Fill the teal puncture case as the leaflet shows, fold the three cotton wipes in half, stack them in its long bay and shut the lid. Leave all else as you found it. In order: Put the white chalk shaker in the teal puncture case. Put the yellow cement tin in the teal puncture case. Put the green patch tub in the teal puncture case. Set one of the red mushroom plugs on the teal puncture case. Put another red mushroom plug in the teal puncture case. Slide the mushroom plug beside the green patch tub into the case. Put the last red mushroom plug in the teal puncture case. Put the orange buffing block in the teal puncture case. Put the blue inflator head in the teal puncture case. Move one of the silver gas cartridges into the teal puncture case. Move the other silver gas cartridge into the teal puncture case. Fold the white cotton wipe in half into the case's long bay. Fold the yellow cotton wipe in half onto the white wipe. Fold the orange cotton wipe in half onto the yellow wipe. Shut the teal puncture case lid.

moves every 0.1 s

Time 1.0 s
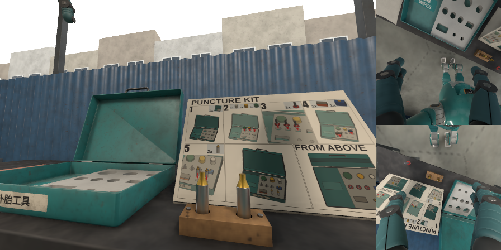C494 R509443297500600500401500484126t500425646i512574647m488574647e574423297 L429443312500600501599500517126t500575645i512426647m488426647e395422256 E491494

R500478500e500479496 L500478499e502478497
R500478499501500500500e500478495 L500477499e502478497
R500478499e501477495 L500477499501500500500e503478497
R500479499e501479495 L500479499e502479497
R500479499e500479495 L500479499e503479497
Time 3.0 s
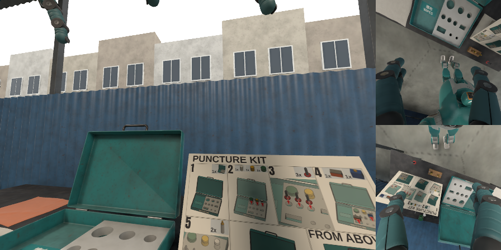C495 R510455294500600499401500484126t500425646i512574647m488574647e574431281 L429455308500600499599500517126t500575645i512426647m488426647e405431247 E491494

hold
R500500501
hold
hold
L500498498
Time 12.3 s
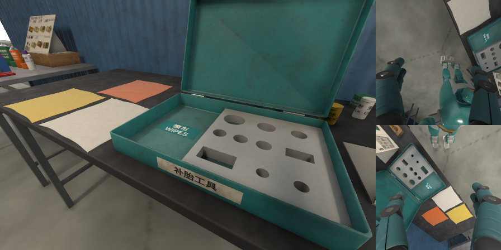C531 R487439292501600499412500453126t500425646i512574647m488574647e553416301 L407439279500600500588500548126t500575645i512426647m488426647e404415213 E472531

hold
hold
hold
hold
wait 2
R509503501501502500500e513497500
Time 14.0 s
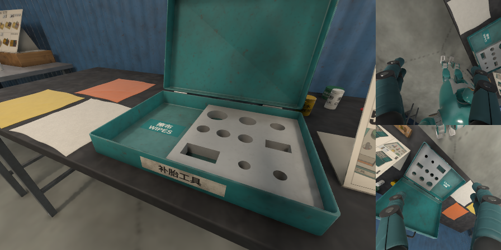C532 R520452297496599513406501467126t500425646i512574647m488574647e592418300 L404439273500600500585500553126t500575645i512426647m488426647e405415207 E469532

R537513506503507501500
R537513506503506501500
R536512506504506501500
R527509504503505501500
R518507503502503501500
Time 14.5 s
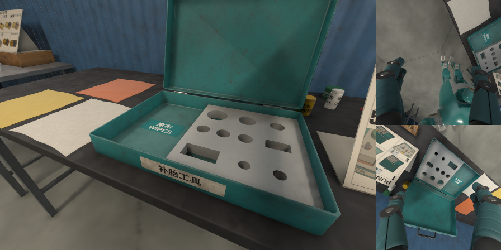C532 R539458300495598520402500478126t500425646i512574647m488574647e611427294 L404439273500600500585500553126t500575645i512426647m488426647e405415207 E469532

R508503502
R502501500500501499500
hold
hold
R510501504500501500500
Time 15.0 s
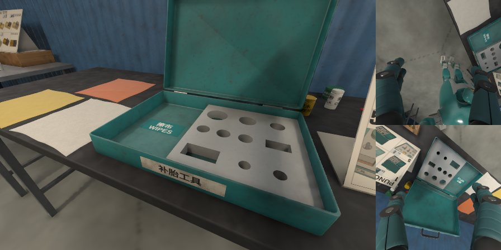C532 R541459301496598520402500479126t500425646i512574647m488574647e613428293 L403439273500600500585500553126t500575645i512426647m488426647e405415207 E469532

R521502508501503500500
R531504511502505500500
R538505514502507500500
R541505515502508500500
R542505516502507500500
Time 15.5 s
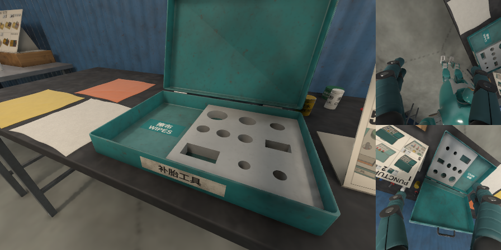C532 R558461307498597523401500489126t500425646i512574647m488574647e626437283 L404439273500600500585500553126t500575645i512426647m488426647e405415207 E469532

R541505515502507500500e522521476
R541505515502507500500
R540505515502507500500
R541506515502508499500e514512473
R541505515502507500500e512505469
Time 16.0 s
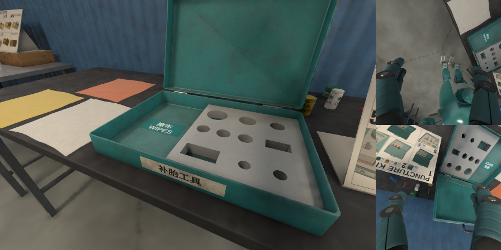C532 R581464316501596527400500503126t500425646i512574647m488574647e636446269 L404439273500600500585500553126t500575645i512426647m488426647e405415207 E469532

R540505516502507500500e510500468
R539506517502507500500e507499474
R538509519502507499500e505502482
R535510523502505499500
R532513526501504500500
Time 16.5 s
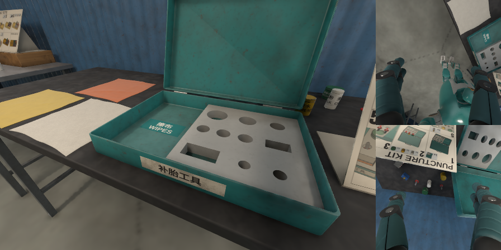C532 R602468326504596529401500515126t500425646i512574647m488574647e640447257 L404439273500600500585500553126t500575645i512426647m488426647e405415207 E469532

R531515528500504500500
R529515529500503500500
R528516530500503500500
R528515528501503499500e498500509
R522512522501502499500
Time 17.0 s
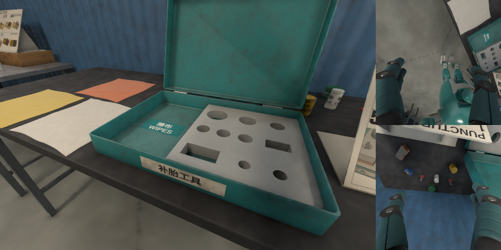C532 R618477342506596528402500521126t500425646i512574647m488574647e639446259 L404439273500600500585500553126t500575645i512426647m488426647e405415207 E469532

R514507514501502500500
R507503506
R502501502
hold
R499500500
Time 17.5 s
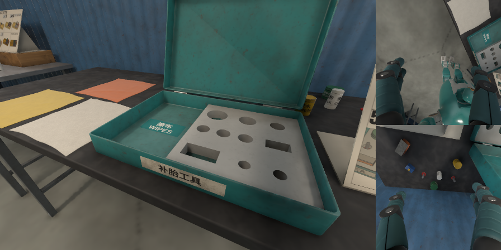C532 R622479346506596529403500522126t500425646i512574647m488574647e639446260 L404439273500600500585500553126t500575645i512426647m488426647e405415207 E469532

hold
hold
B500498500
B499492500
B499484500
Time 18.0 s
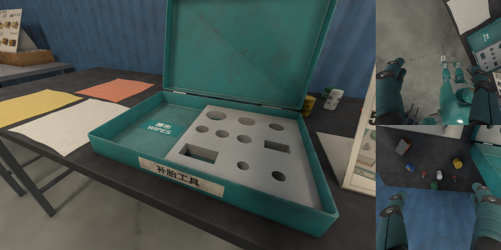C532 R622478345507595529403500523126t500425646i512574647m488574647e639446260 L403439273500600500585500553126t500575645i512426647m488426647e405415207 E469532

B499476501
B499472501
B498470501
B498472501
B499477501
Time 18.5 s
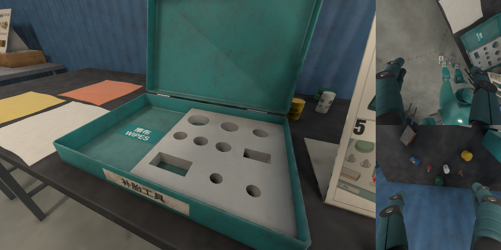C532 R622479345506596529403500523126t500425646i512574647m488574647e637446259 L404439273500600500585500553126t500575645i512426647m488426647e403415207 E469532

B499485500
B500493500
hold
hold
hold
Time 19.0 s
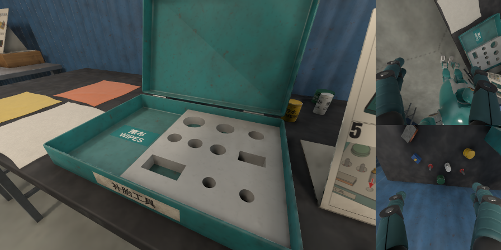C532 R622479345506596529403500522126t500425646i512574647m488574647e639446260 L403439273500600500585500553126t500575645i512426647m488426647e405415208 E469532

hold
hold
hold
hold
R498505503499500500500t500502500i500498500m500498500
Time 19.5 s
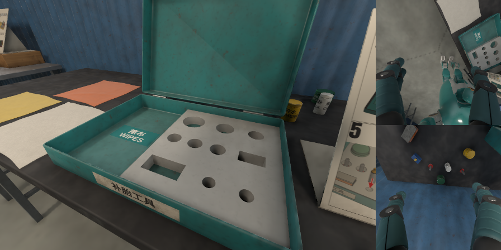C532 R622479346506596529403500523126t500425646i512574647m488574647e639446260 L403439273500600500585500553126t500575645i512426647m488426647e405415207 E469532

R497512507498500501500t500511500i500489500m500489500
R496518511496500501500t500512500i500488500m500488500
R494521513496500501500t500511499i500489499m500489499
R493522514496500501500t500508499i500490499m500490499
R494523514495500501500t500506500i500489500m500489500
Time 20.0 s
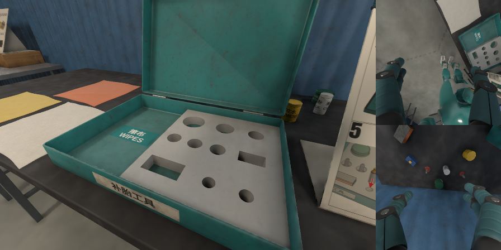C532 R619490352505598522403500523100t500440645i512557646m488557646e636444267 L404439273500600500585500553126t500575645i512426647m488426647e405415207 E469532

R494523514495500501500t500506500i500488500m500488500
R494522514496500501500t500506500i500487500m500487500
R493523514496500501500t500507500i500488500m500488500
R493523514496500501500t500508500i500489500m500489500
R493523514496500501500t500508500i500495500m500495500
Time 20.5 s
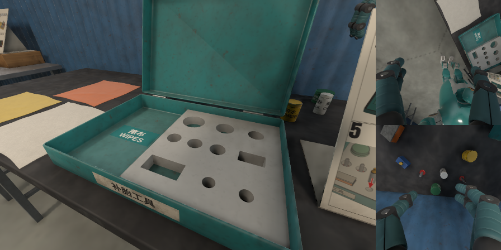C532 R615502359503599513403500523073t500450646i512540647m488540647e631443277 L404439273500600500585500553126t500575645i512426647m488426647e405415207 E469532

R494523514496500501500t500509500i500496500m500496500
R494524513495500501500t500509500
R494524511495500501500t500501500i500497500m500497500
R495524509496500501500t500516498i500485498m500485498
R497525507497500501500t500503500i500498500m500498500
